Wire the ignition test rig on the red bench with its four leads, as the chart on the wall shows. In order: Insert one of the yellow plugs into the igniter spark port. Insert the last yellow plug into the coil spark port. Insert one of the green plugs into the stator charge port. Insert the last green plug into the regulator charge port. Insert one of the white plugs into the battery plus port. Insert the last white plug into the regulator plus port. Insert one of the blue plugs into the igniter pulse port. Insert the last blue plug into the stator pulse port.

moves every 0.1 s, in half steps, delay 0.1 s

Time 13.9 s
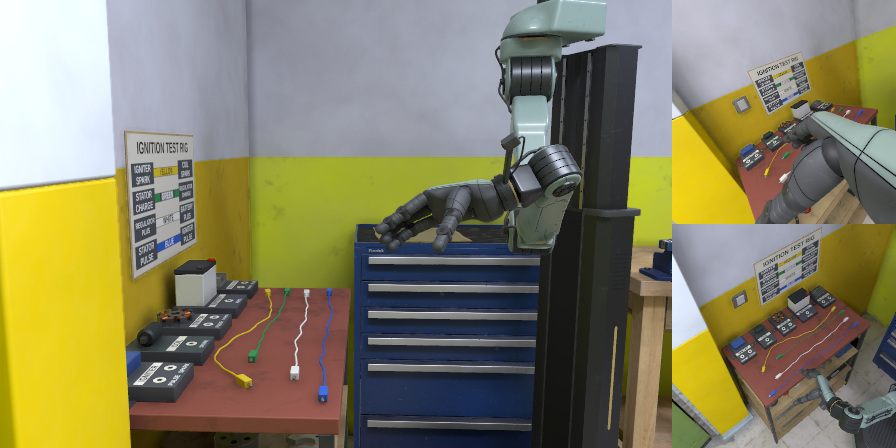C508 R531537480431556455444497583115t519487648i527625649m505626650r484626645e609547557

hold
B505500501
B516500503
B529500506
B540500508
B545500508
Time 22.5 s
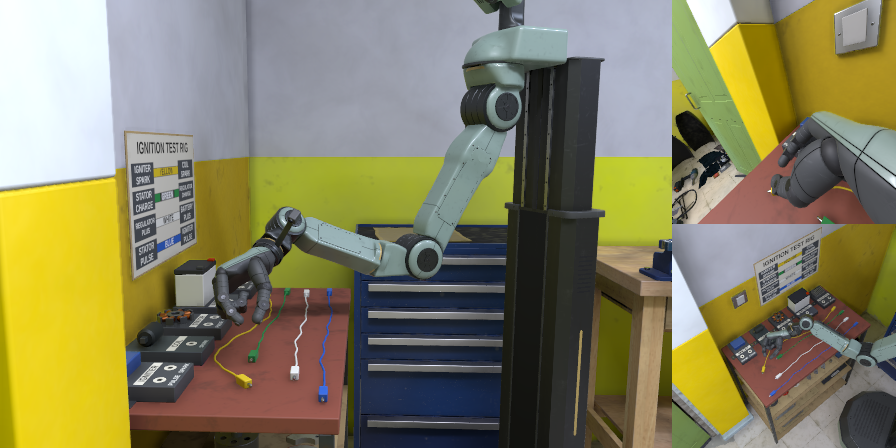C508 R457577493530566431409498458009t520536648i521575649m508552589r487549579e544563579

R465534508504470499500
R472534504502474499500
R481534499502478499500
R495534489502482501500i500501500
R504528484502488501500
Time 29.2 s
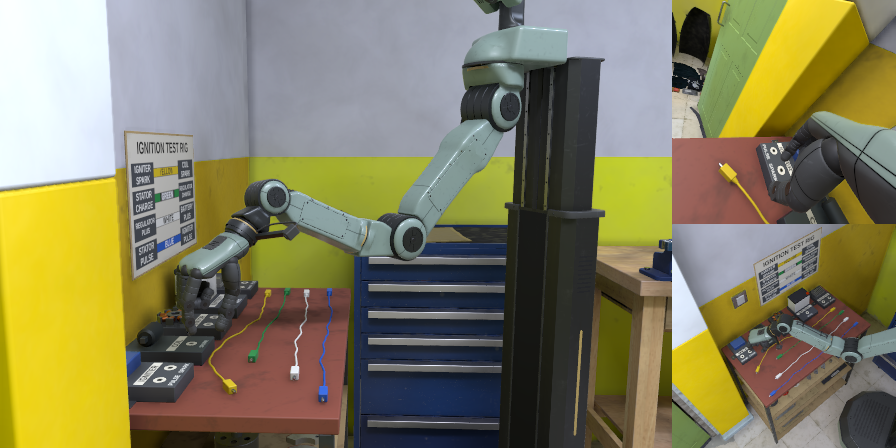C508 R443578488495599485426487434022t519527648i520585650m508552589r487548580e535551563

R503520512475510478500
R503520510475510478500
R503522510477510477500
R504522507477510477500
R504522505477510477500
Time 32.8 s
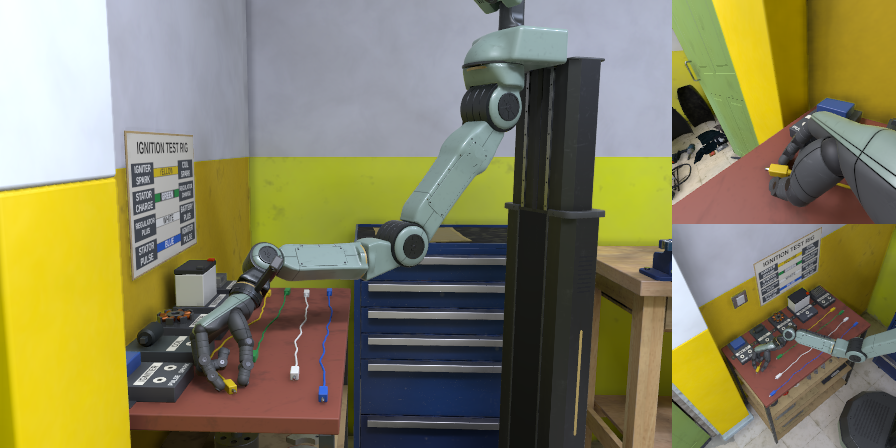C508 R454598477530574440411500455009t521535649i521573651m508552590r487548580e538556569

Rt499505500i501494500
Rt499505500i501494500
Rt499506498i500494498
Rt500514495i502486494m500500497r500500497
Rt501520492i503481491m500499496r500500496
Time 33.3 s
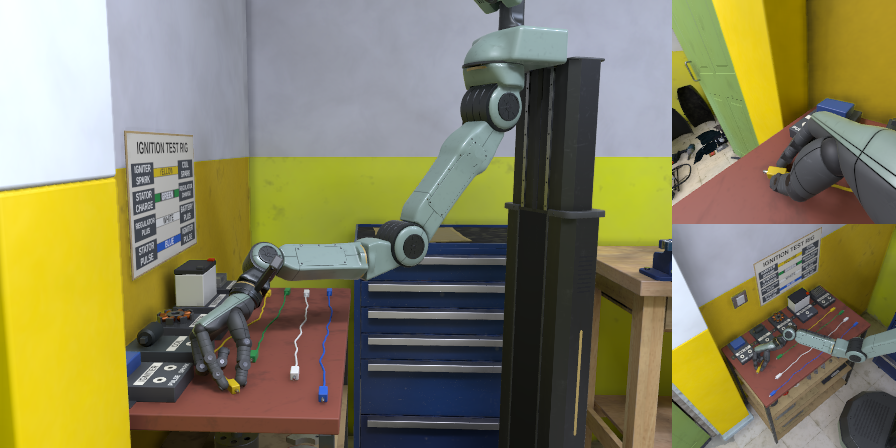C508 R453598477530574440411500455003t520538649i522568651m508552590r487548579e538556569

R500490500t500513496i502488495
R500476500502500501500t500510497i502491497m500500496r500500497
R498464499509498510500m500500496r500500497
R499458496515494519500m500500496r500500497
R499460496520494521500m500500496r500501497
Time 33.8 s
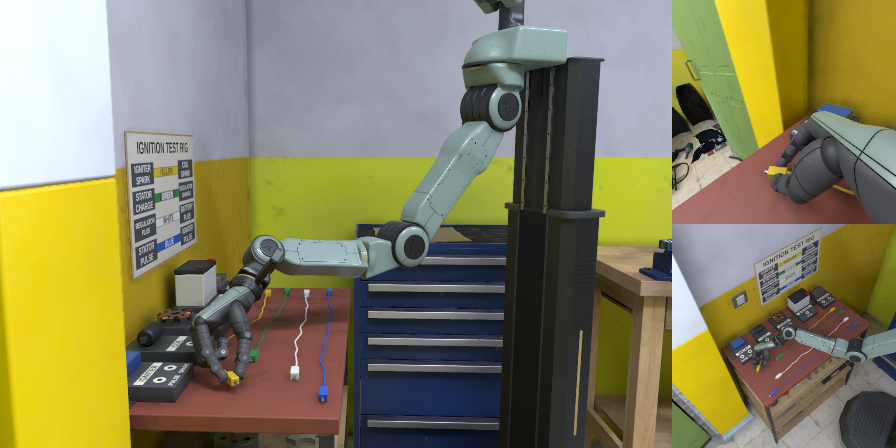C508 R453593477527579444411497454002t520539648i522568650m508552583r487548574e538556568

R497464497525494524500t501511497i501489496m500500496r500501497
R497464497526492526500t502513496i502486495m500500496r500501497
R495466497526492526500t502515496i502484494m500501497r500501497
R493468498525492524500t502513496i502486495m500501498
R491468498525492524500t501509498i501490497m500501498r500501498
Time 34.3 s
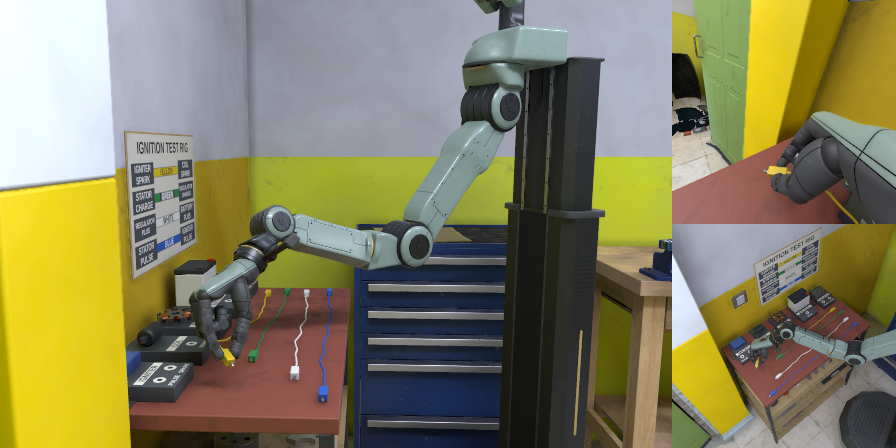C508 R451584477509594466416488446002t520539648i522568650m508553577r487550569e539554562

R489470499524494527500m500501498r500502499
R488474501526494526500m500501499
R484476500526492526500
R480478501526492526500
R478484502525494524500
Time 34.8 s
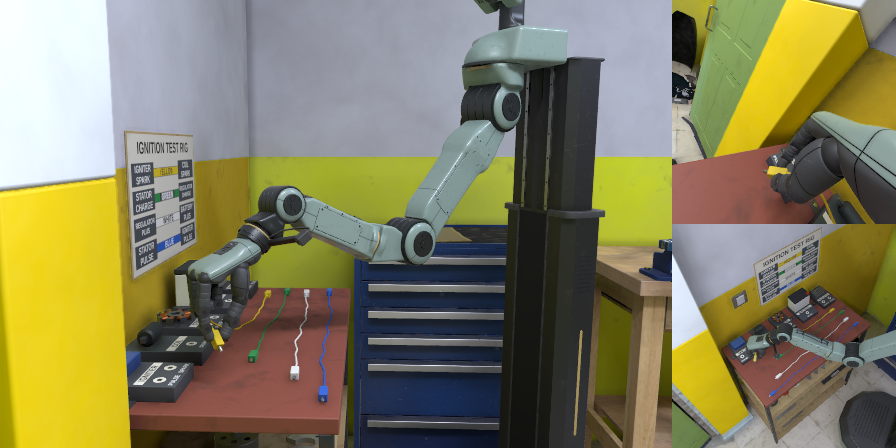C508 R447576479486598489424482437003t520539649i522568650m508554576r487552568e540552557

R478488502525494524500
R476492502524494527500
R476496502524492527500
R474502503526492526500
R474508505526494526500
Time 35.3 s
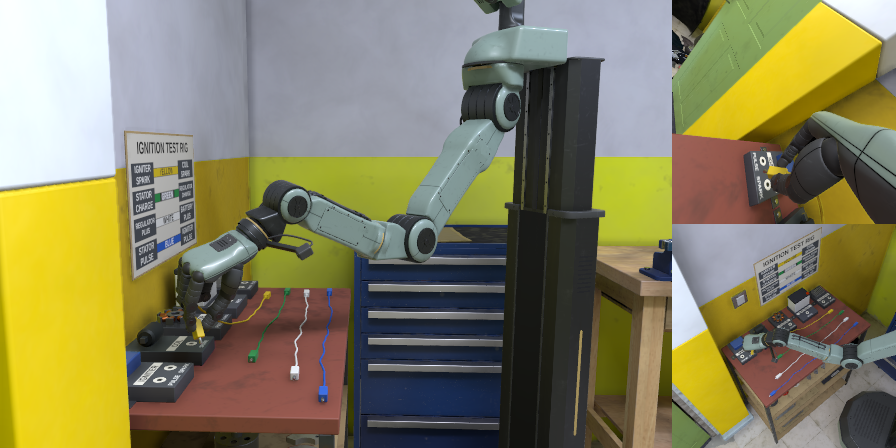C508 R439574480462592510433481428003t520539649i522568650m508554576r487552568e540550552

R478514502524494527500t502512497
R480520501524494527500t502514496i502487495
R482526503526492526500t502516495i502485494
R486530502523492525500t502518494i503483493
R490532501520494521500t502520493i503481492
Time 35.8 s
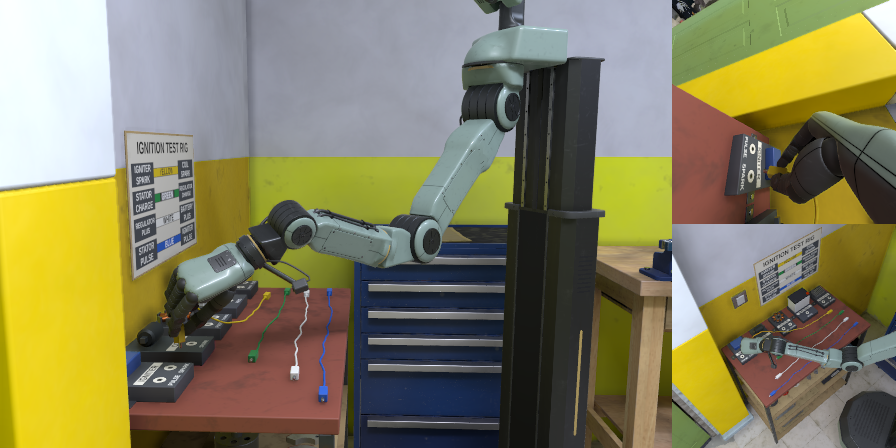C508 R432578482440575527443484420002t520539648i522567650m508554576r487552568e543551551

R492532500515496517500t502518494i503483493
R496520499t502511497i502489496r500500499
Rt501509498i501491497
hold
hold
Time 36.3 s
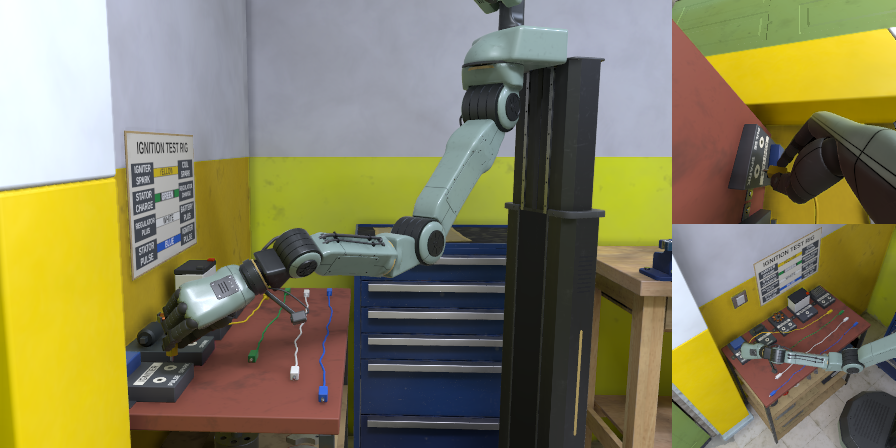C508 R430583482432566532446485417003t521539649i522568650m508554576r487552567e544551550

R498510501504500499500
R496518499505500496500
R496516499503500497500
R498512501
R501512502
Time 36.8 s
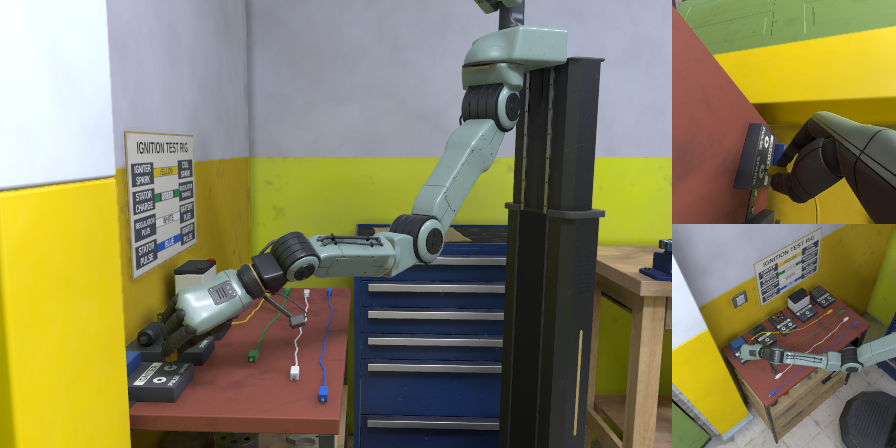C508 R429586482433567534446488417003t521539649i522568650m508554576r487552567e543550549

R501512502
R501514504t502511497i502489497r500500501
R500518506t502513496i502487495
R500516506t503515495i503484494
Rt502517495i503482493
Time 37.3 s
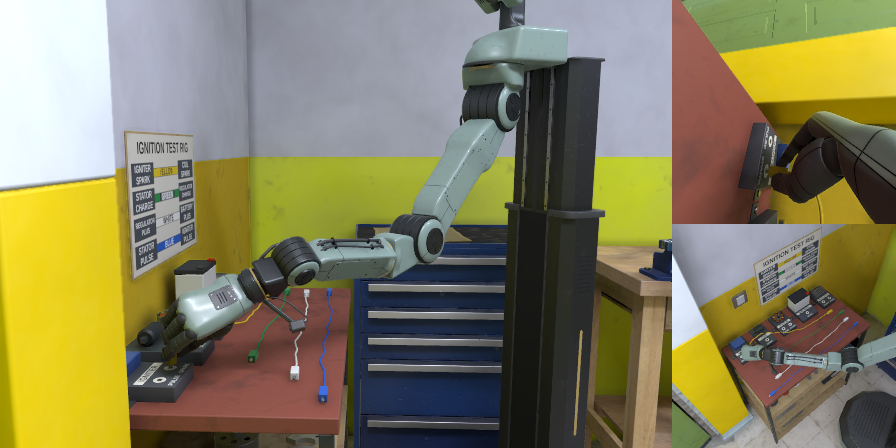C508 R429588482433566533446488417002t520540648i522568650m508554576r487552567e543550550

Rt503519494i504479492
Rt503521493i504477491
R499512504
R500520506500500500500
R502526508
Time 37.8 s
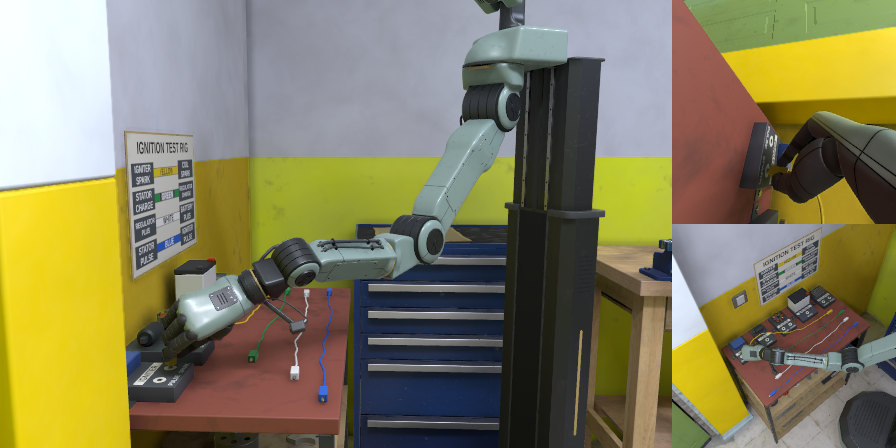C508 R429588482433566533446487417002t520540648i522568650m508554576r487552568e544550550

R503532510498500499500
R501536512498502499500
R499536513t503520493
hold
R499534511
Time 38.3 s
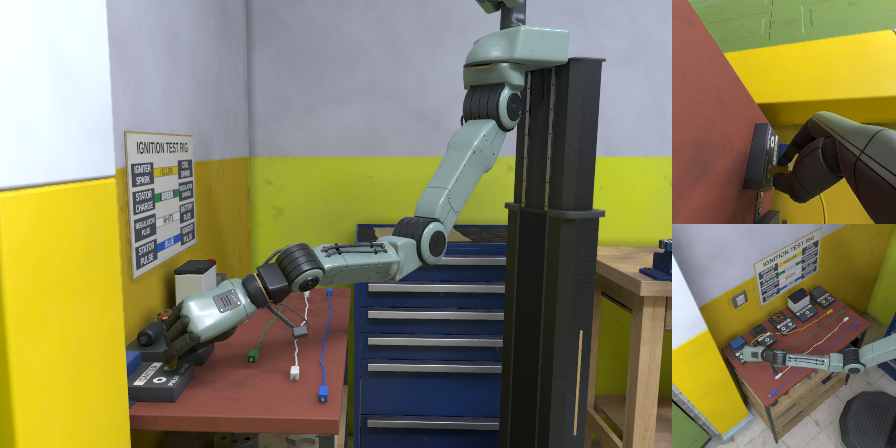C508 R430589482431565531447483417001t518542648i521569650m508554576r487552568e545552551

hold
Rt505522492i505474489
R498538515501500498500t505523491i505472488
R498544517499500498500
Rt506523491
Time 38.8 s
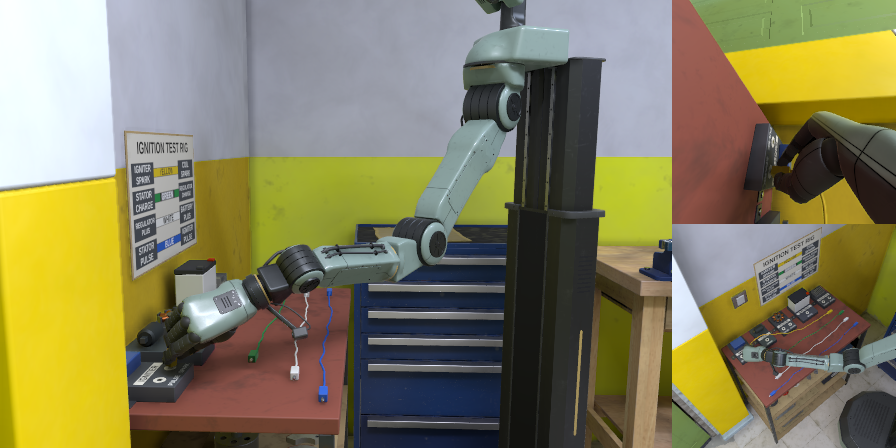C508 R430590482430565529448481417000t516544647i522571651m508554576r487552568e545553552

hold
hold
hold
R500518508
R499504504
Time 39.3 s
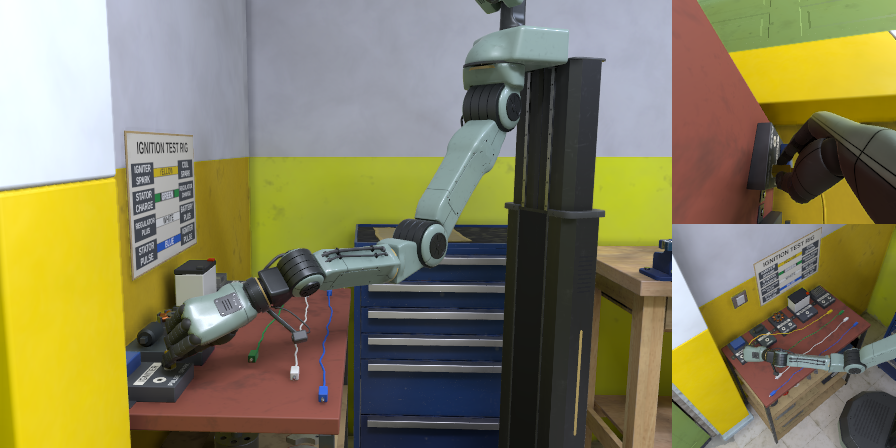C508 R430590482430565529448481417000t516545646i523571651m508554576r487552568e545553552

R499500504
R499498504
R501498504
hold
hold
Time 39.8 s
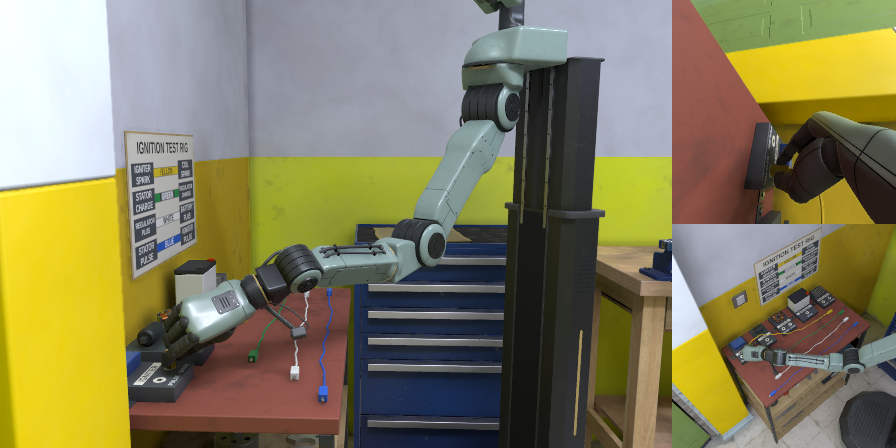C508 R429590482431566530447483417000t518544647i524571651m508554576r487552568e545552552

R501502504t502511497i501485495
R501506504t500501500i500499500
Rt500499500i500501500
hold
Ri500500499
R501502502t500499500
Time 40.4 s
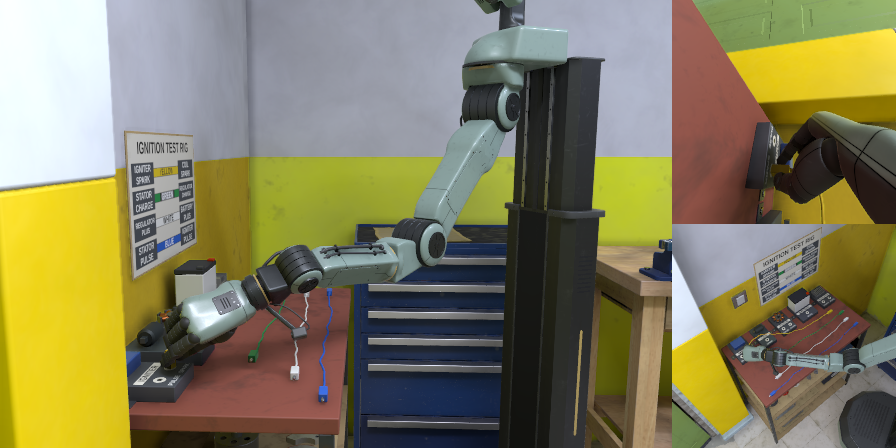C508 R430590483431566531447483417002t517542647i523574652m508554576r487552568e545552552

R512490497t501495500i500503499m500500501r500500501
R526476491500502500500t501491501i498507499m500499506r500498505
R540464495502506499500i498507499m500498509r500499506
R548462510502510499500t501496501i498504499m500498509r500499506
R545470542502514499500t501498501i499500500m500500507r500499506
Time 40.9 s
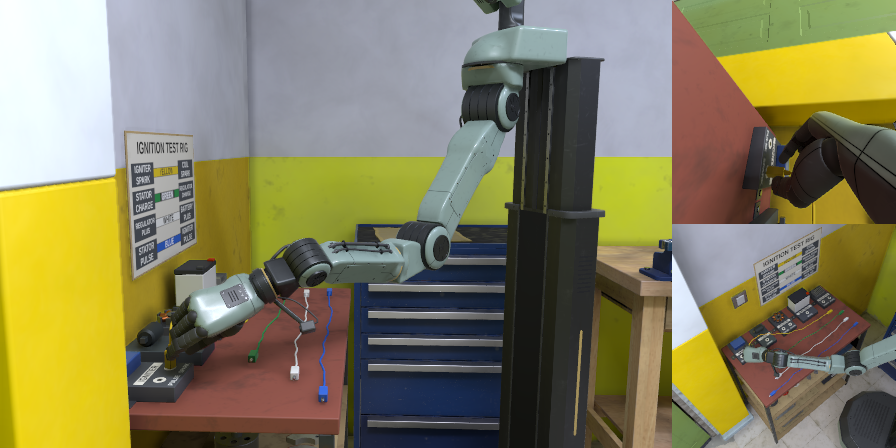C508 R438584483433566534443484419014t518534648i521581650m508552584r487551574e550556552

R537480573503520497500i499498500m500500503r500498505
R525488591505524496500m500500503r500498504
R518492597506526498500m500500502
R516496597506526498500
R514496598506526498500
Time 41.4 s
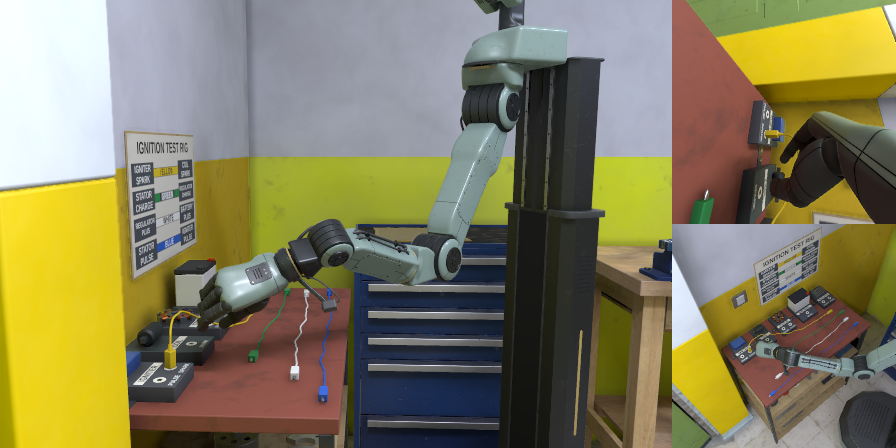C508 R445580504442566547429487430014t519533649i520580650m508552589r487548579e557564561

R510498599505526496500
R509500601505526496500
R507500600506526498500
R507502600506526498500
R507502600506526498500
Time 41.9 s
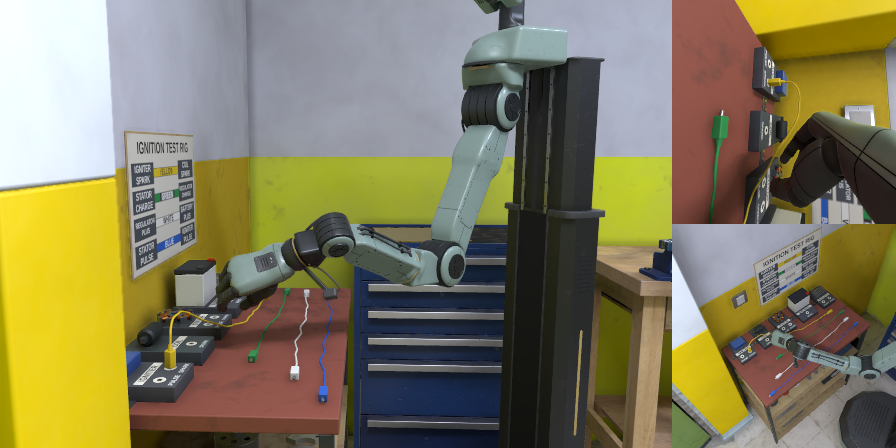C508 R448580532456565562415491448014t519533649i520580650m508552589r487548579e560568570

R507504600505524496500
R505504600505524496500
R505504600506526498500
R505504600506526498500
R504506598505524496500
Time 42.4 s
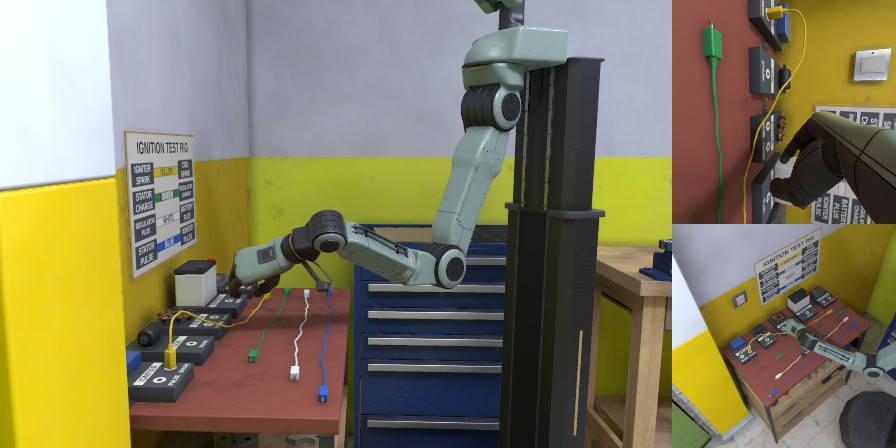C508 R450581560473563572405495469014t519533649i520580650m508552589r487548579e562571577

R502508599506524498500
R502508599506524498500
R502510599505524496500
R502512599506524498500
R502516599506524498500
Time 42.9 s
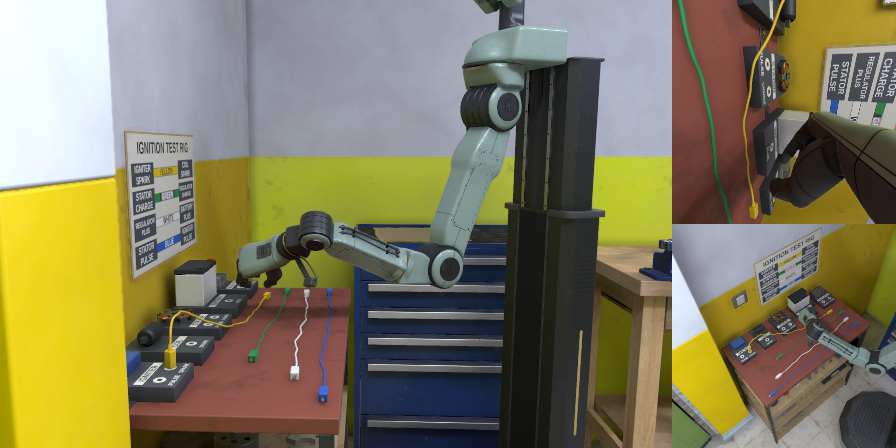C508 R452583588492561579400498491014t519533649i520580650m508552589r487548579e561572584

R501518595505524496500
R500520585504520499500
R501522572504516499500
R502524553502512499500
R501524535502506499500
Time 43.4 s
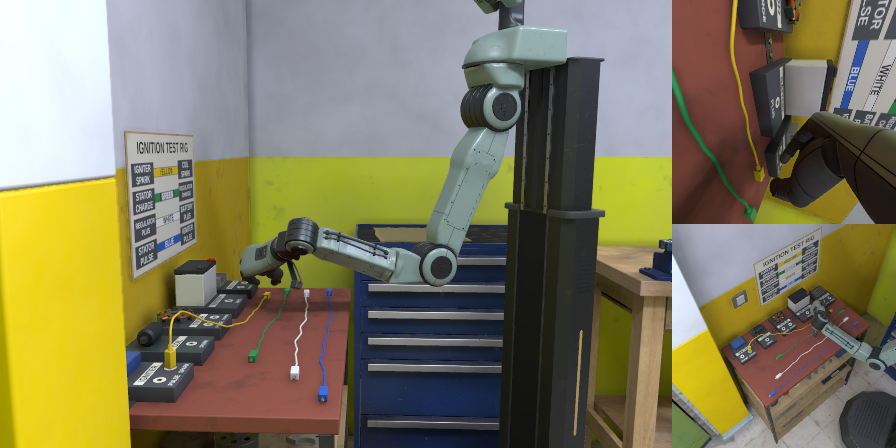C508 R453589612509558581401500510014t519533649i520580650m508552589r487548579e559572589

R500516516
R499504504
hold
hold
R501514502500502500500
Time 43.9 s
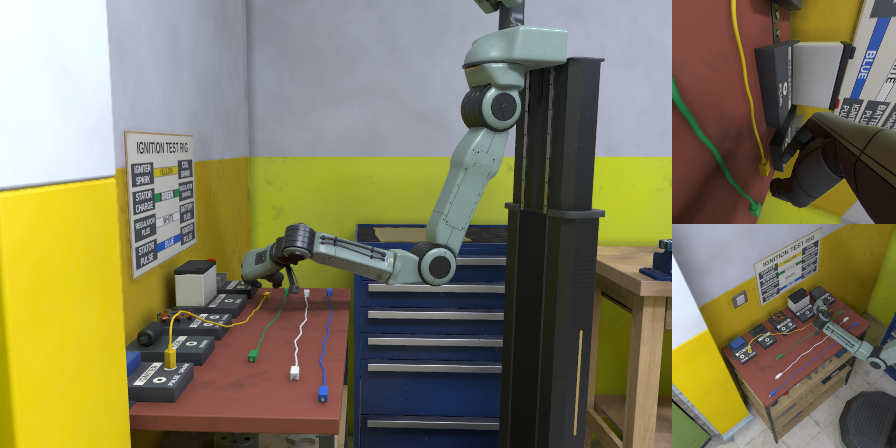C508 R453592615510557581401500512014t519533649i520580650m508552589r487548579e559572589

R501528504500506500500
R500532506
R499526504
R501518502
R500510500
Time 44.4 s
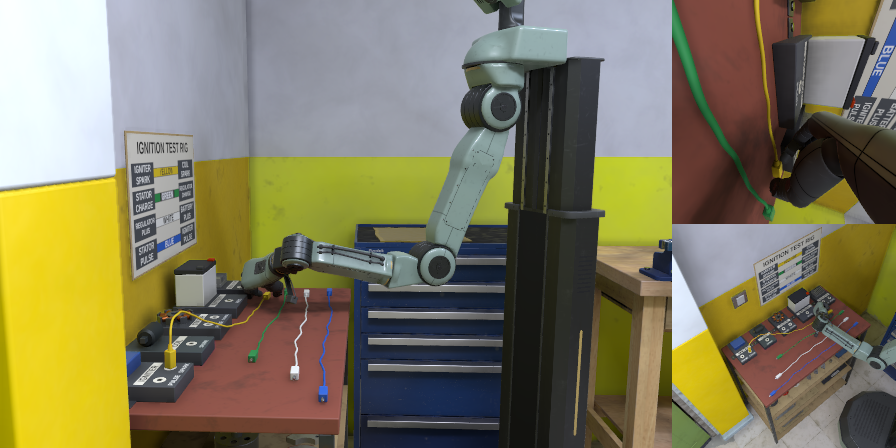C508 R453598616512557581401500515014t519533649i520580650m508552589r487548579e559572590

R500506500
hold
hold
R501500502t500502500i500499500
Rt500505500i500496500
R501500502t500505500
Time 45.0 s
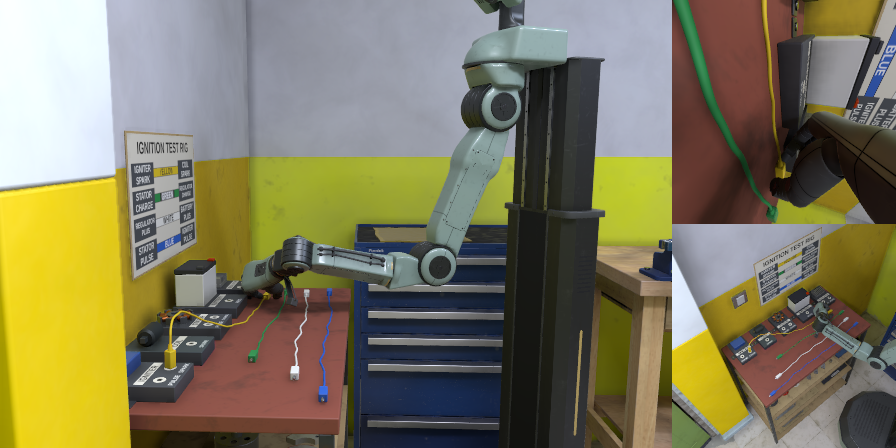C508 R453599617512557581401500514011t519535649i520579650m508552589r487548579e559572590

Rt500505500i500495500
Rt500505500i500495500
Rt500505500i501495500
Rt500505500i501494500
Rt500505500i501493500
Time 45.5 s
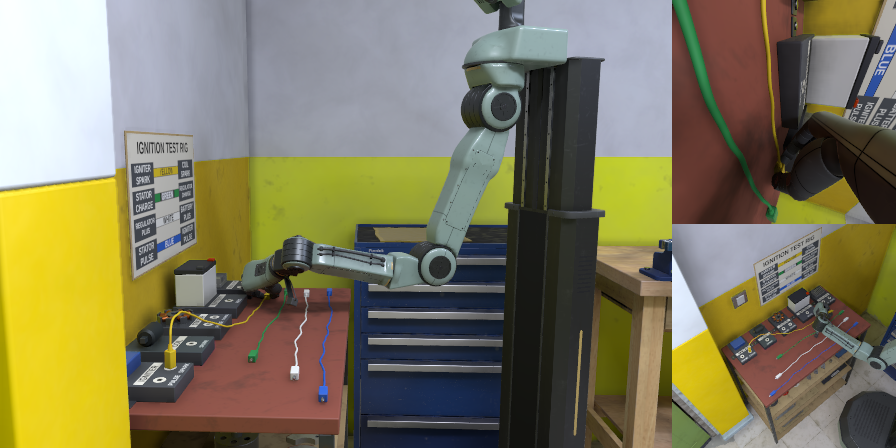C508 R453599617512557581401500514002t519542649i521574651m508552589r487548579e559572590

Rt500504498i501494498
R500500500t501512496i502486495m500500497r500501498
R502490499498500501500t503520492i504479491m500500496r500500496
R501476498496500501500t502516494i503484494
R498464492495502504500t501510497i501491497m500500496r500500497
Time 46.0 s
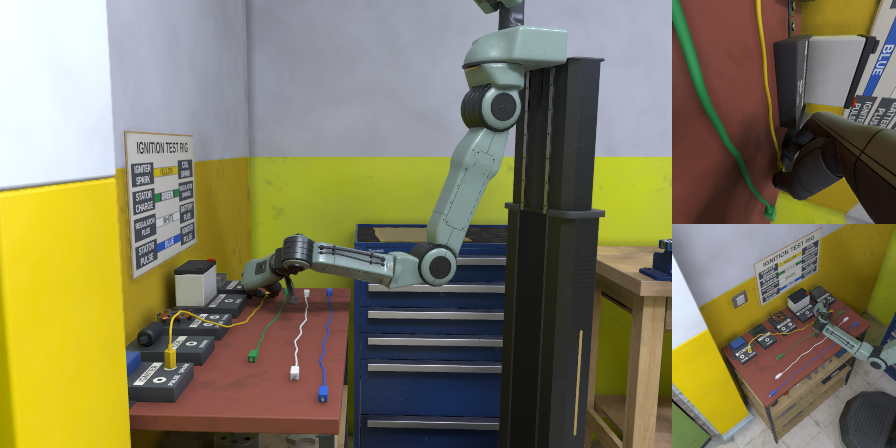C508 R453597616512558580401500514000t519543648i522571650m508552586r487548576e559572590

R494456485491504505500i501491497m500500496r500500497
R493452473483506507500m500500496r500500497
R491450461478508510500t502510497m500500496r500501497
R488450449474510511500t502511497i502489497m500500496r500501497
R487456439472510512500t502510497i502490497m500500496r500501497
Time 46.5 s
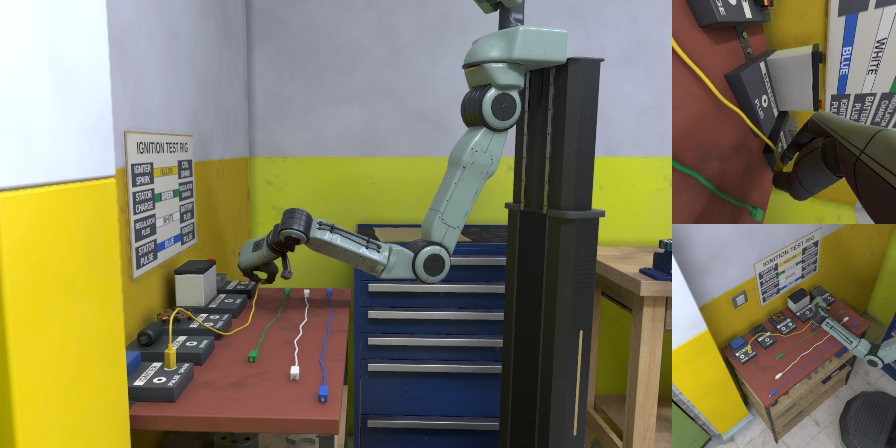C508 R451584607511572568402495521000t519543648i521572650m509552579r487549571e553569587

R485462431471510514500t502511497i502489497m500501497r500501497
R484470428469512515500t502509497i501490497
R484474428469512515500m500501499r500501498
R484478428469510515500r500502499
R484482428469510515500
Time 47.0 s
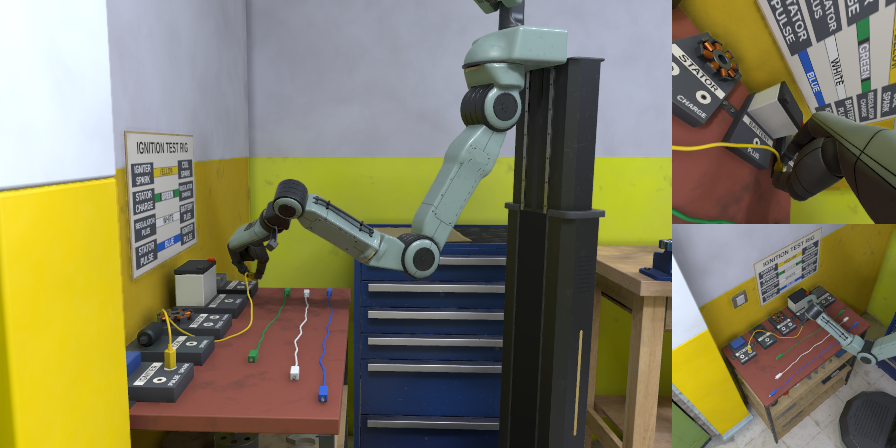C508 R447577586505590543406489533001t520543648i521572650m509554576r487551568e546565581

R484484428469512515500
R484488426468510513500
R484490426468510513500
R486492425469510515500t502512496i502488496
R486494425469510515500t502511497i502489497
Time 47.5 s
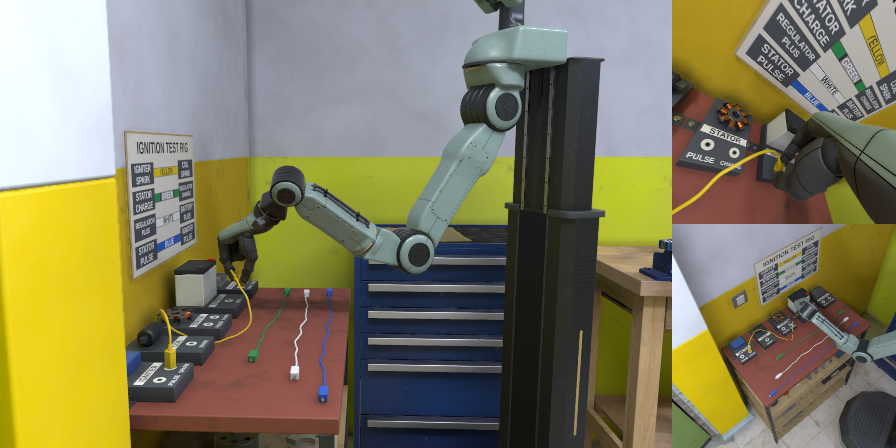C508 R442574564495599515412489546001t520543648i521572650m509554576r487552568e543561576

R486498425469510515500t502513496i502487496
R484500426469510515500t502511497i502489497
R484500426469510515500t502513496i502487496
R486502425469510515500t502515495i502485494
R484506426469512515500t503517494i503482493
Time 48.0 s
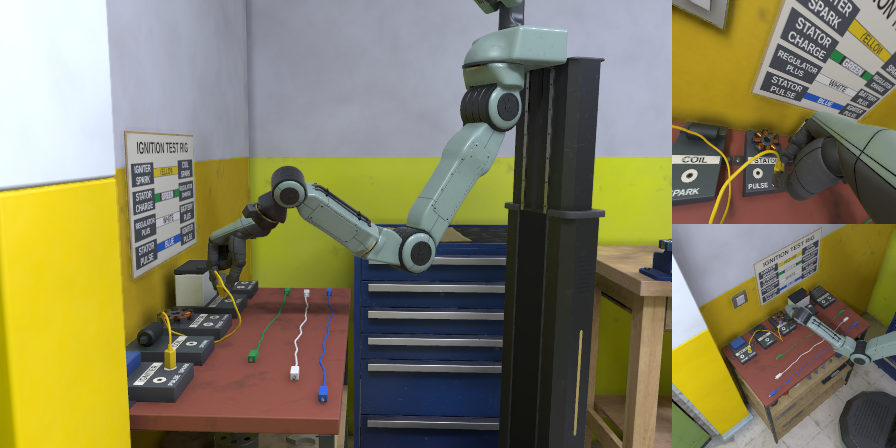C508 R437574541482597487418493557000t519543648i521571650m509554576r487552568e543560571

R484510426469510515500t503520493i503481493
R484514428469510517500t503518494i503483494
R485518429469510515500t503520493i503481493
R485522438473508514500t503522492i503479492
R486526448478508512500i503479492
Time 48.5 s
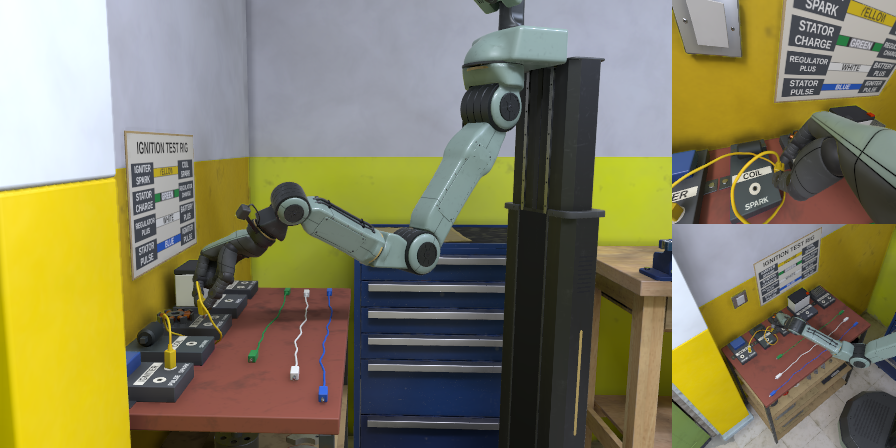C508 R432578520467587463425500566000t519543648i521571650m509554576r487552568e545560568

R489530466486506508500
R491528484491502505500
R496518495t503519494i503482494
R500504500498500501500t504516495i503484495m500500499r500500499
Rt503509497i502490497m500501499
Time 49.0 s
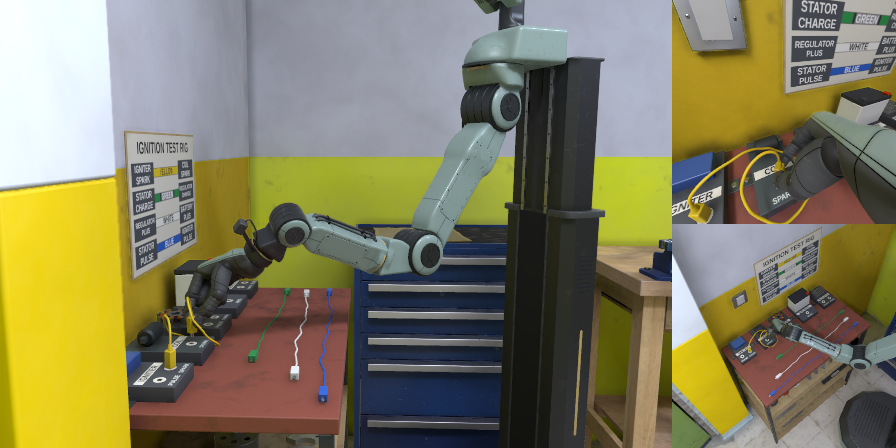C508 R430583515463582457427503568000t519544648i521572650m509554576r487552567e546561567

R500500500i501490497
R500502500
R500508500
R500516500
R502516499
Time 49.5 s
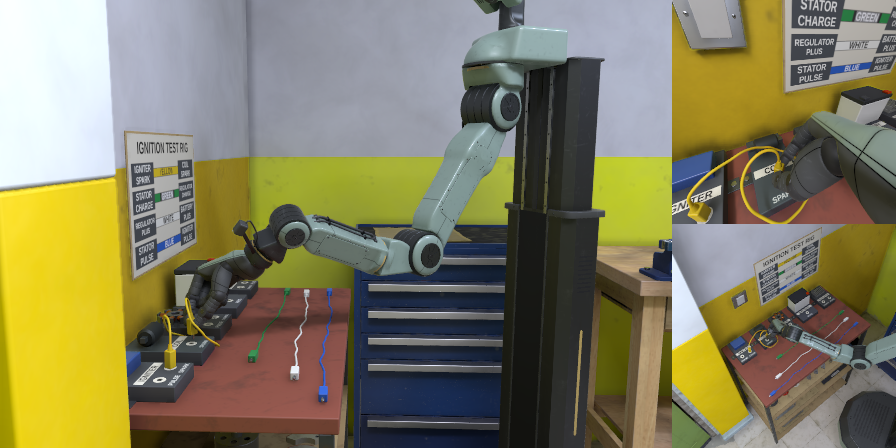C508 R430585515463582457427503568001t520543648i521572650m509555575r487552567e546561567

R502512499
R500512500
R500512500
R500518500t501512497i502488496r500500501
R499520498t500514496i502486495
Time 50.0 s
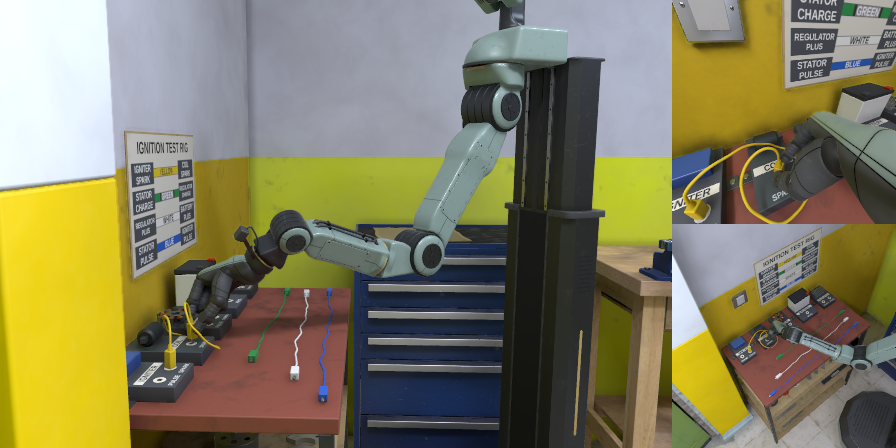C508 R430587515462581456427502568001t521543648i521572650m509555575r487552567e547561567

R499520498t500516495i503483494
Rt500518494i503481493
Rt501520493i504479492
Ri504478492
R500518500
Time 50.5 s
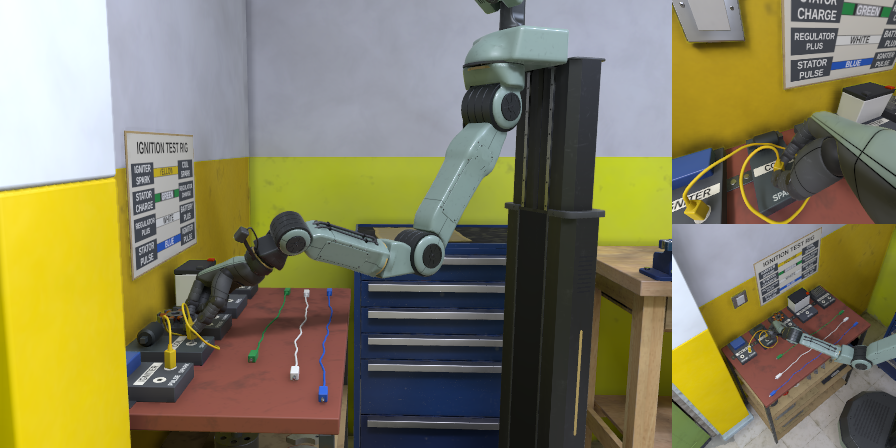C508 R430587515462581456427502568000t522544648i522572650m509555575r487552568e547561567

R500504500t500520493
R500492500502500499500
R499490498508500506500
R503494497511500509500t501515495i501484494r500500499
R504504499508500506500t502509498i500491497
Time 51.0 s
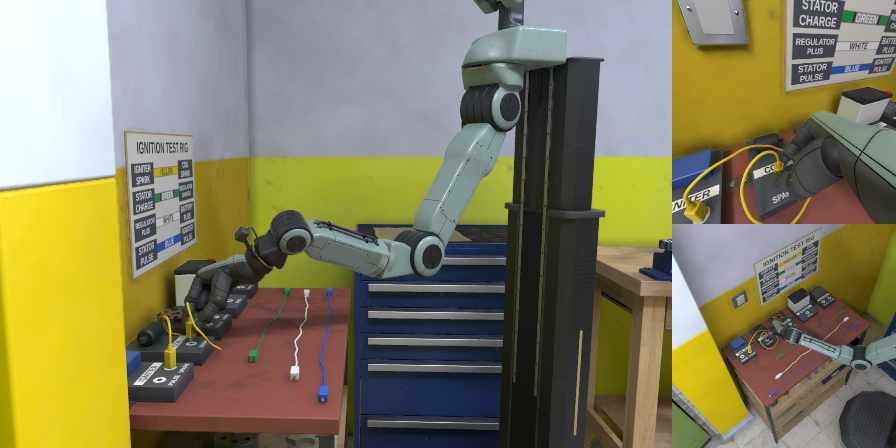C508 R430585515459582460427497568000t519544648i522571650m509555575r487552568e548561567

R501512502503500503500
R498512501
R500508500t502511497i502489497
Rt501513496i502487496
Rt501516495i502485495
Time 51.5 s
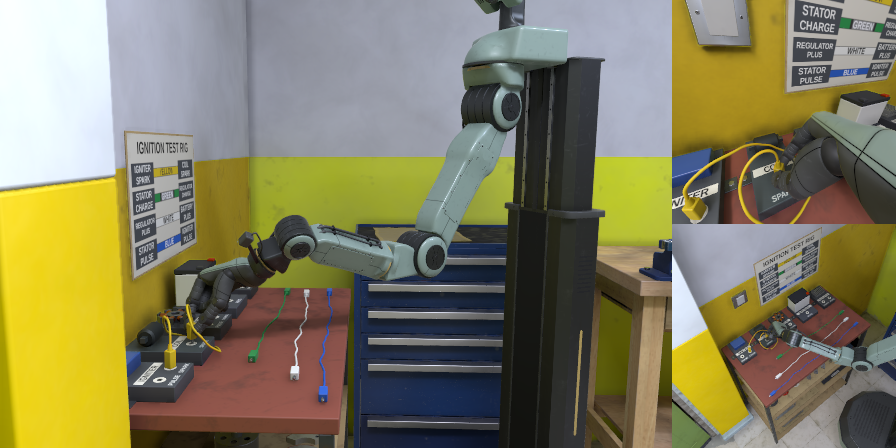C508 R430586515458582461427494568001t520543649i522572650m509555575r487552567e548562567

Rt502518494i503483494
Rt503521492i504479492r500500501
R500500500t503522492i504478492
R500492500
R502492499t502518494i502481493
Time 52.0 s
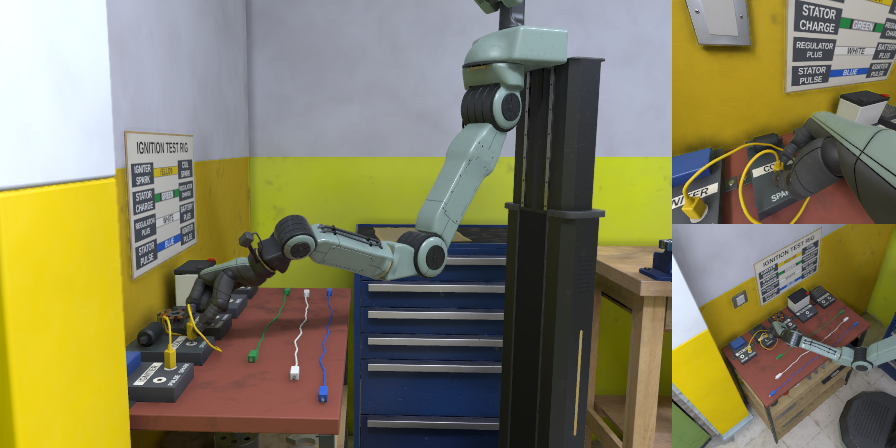C508 R430586515458582461427495568000t520544648i523572650m509555575r487552568e548562567

R504496499t502511496i500488496r500500499
R504506499t502508497i500490497
R502512499t502509497
R500510500i501491497
Rt502511497i502490497
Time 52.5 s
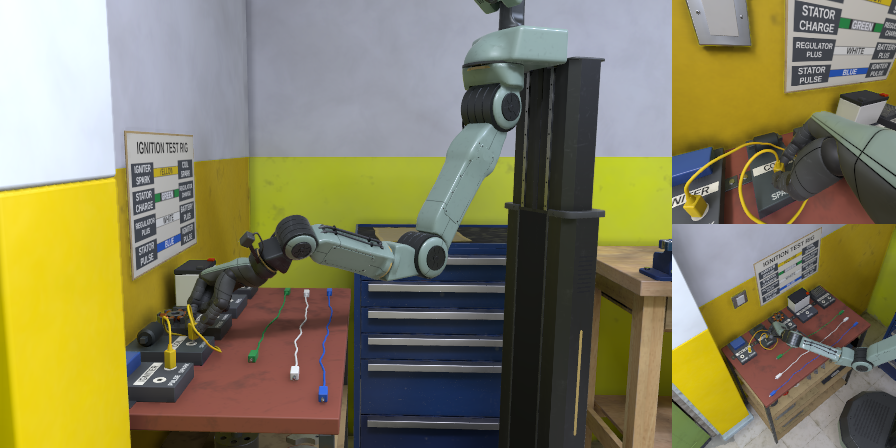C508 R431586515458582461427494568001t520543648i521572650m509555575r487552567e549562567

Rt502513496i502487496r500500501
Rt502516495i502485495
Rt502519493i503482493
R500498500t502521492i503480492
R500492500t503522492i504479492
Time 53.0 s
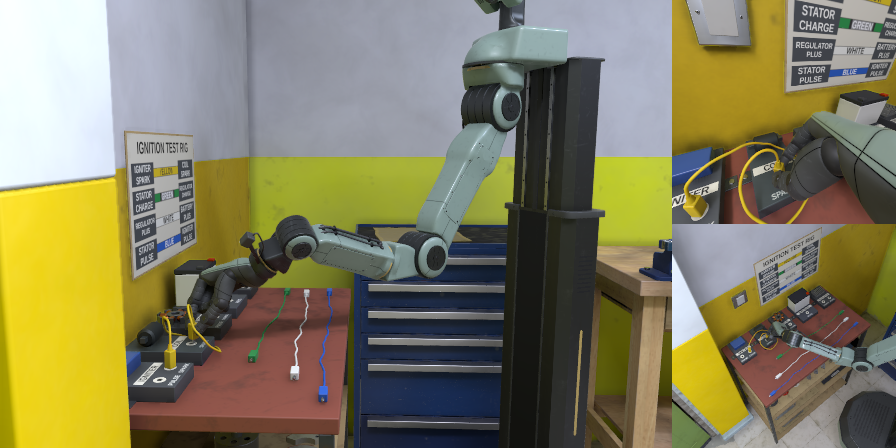C508 R431586515458582461427495568000t520543648i521571650m509555575r487552568e549562567

R498492501t503519494i503482494
R499496504t502512496i502488496r500500499
R501506504t502509497i500491497
R501512502
R500510500
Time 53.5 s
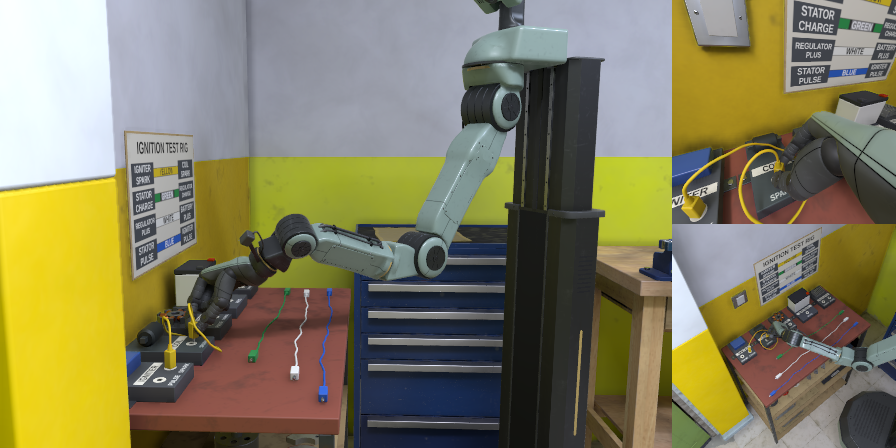C508 R431586515458582461427495568001t520543648i521572650m509555575r487552567e549562567

Rt502511497i502489497
Rt502513496i502487496r500500501
Rt501515495i502485495
R500504500t502518494i503481493
R500498500t502520493i503479492
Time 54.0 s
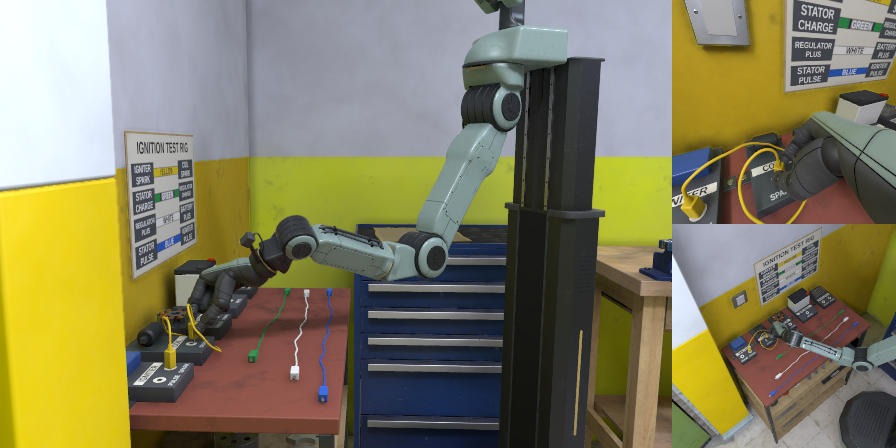C508 R431586515458582461427495568001t520543648i521572650m509555575r487552568e549562567

R500494500t503521492
R498492501t502519494i503482494
R497494503t502512496i502488496r500500499
R499504502t502509497i502491497
R501512502t502509498
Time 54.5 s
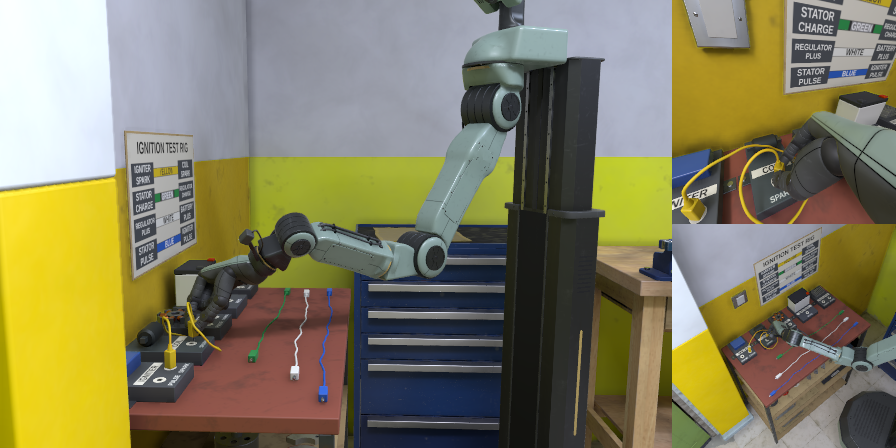C508 R431586516458582461427495568001t520543648i521572650m509555575r487552567e548562567

R501510502i501490497
R500506500
Rt501512496i501488496
Rt501514495i502486495r500500501
R498504501t502517494i503482494
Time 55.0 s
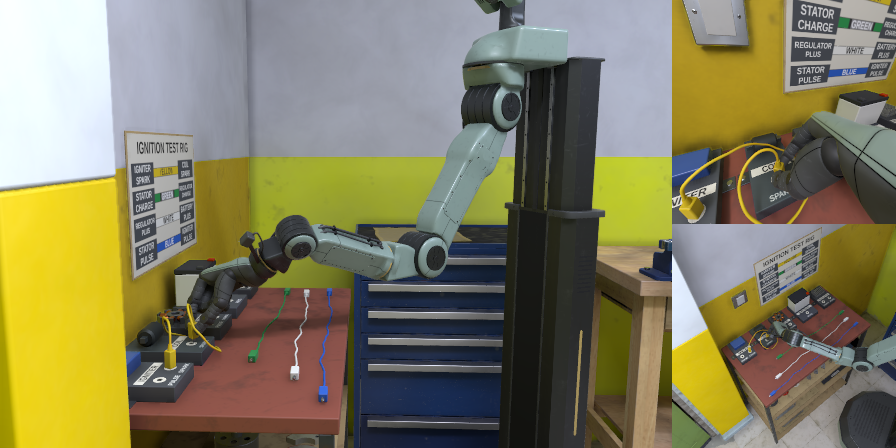C508 R431586516458582461427495568001t521543648i521572650m509555575r487552567e549562567

R500498500t502519493i504480493
R500492500t502521492i504478492
R496492495t502518493i503481493
R494496491t501511496i500488496r500500499
R494506493t501509497i500491497
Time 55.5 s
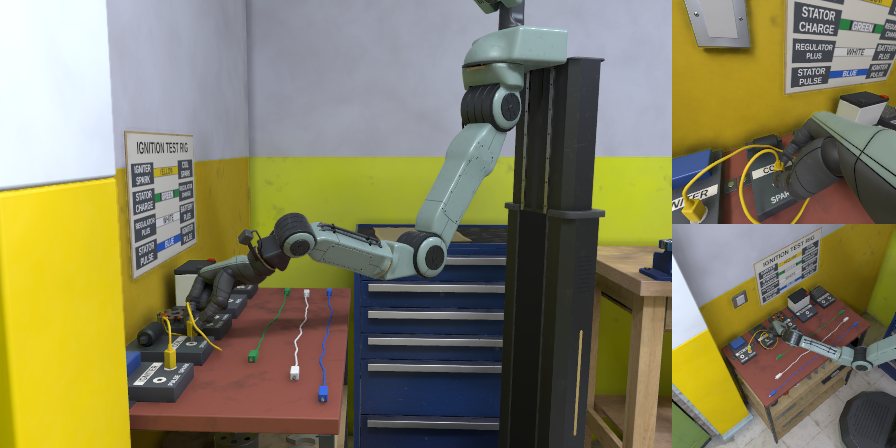C508 R430585515458582461427495568001t520543648i522572650m509555575r487552567e548561566

R497514497
R500510500
hold
Rt502512497i502488497r500500501
Rt502514496i502486496
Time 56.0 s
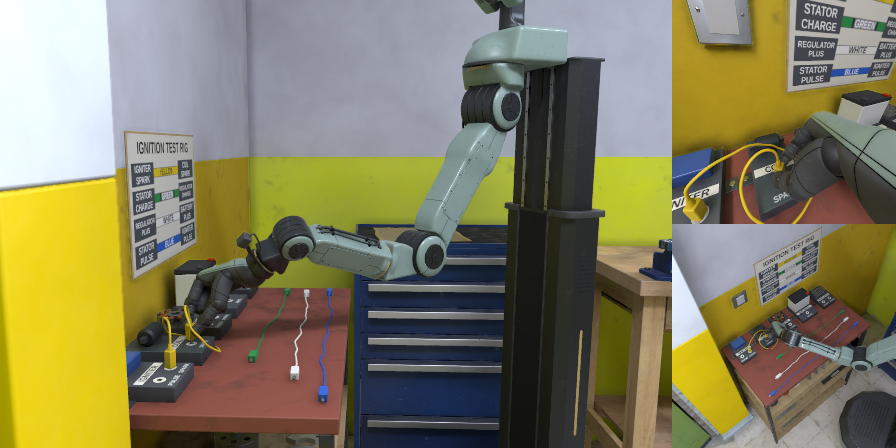C508 R429587514458582461427495568001t520543648i521572650m509555575r487552567e548561566

Rt502517494i503482494
Rt502519493i503480492
R501506502t503522492i504478491
R502506499
R502508499i504479492
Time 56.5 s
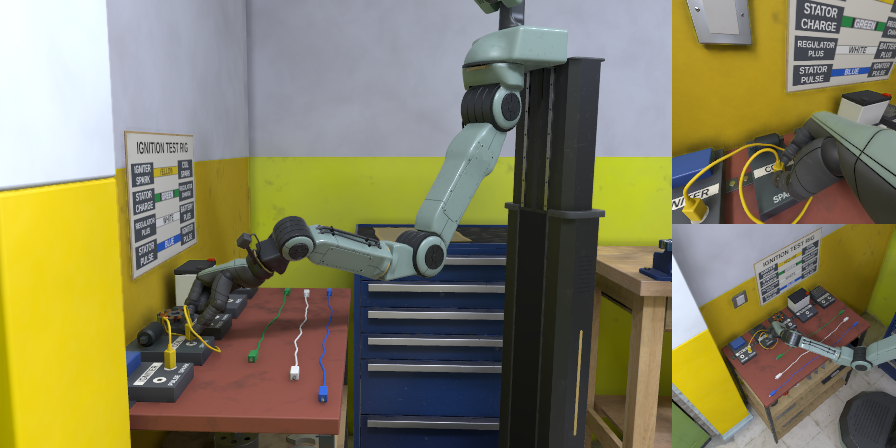C508 R430587514458582461427495568000t520543648i521571650m509555575r487552568e548561566

R499510498
R499512498
R500512500
hold
hold
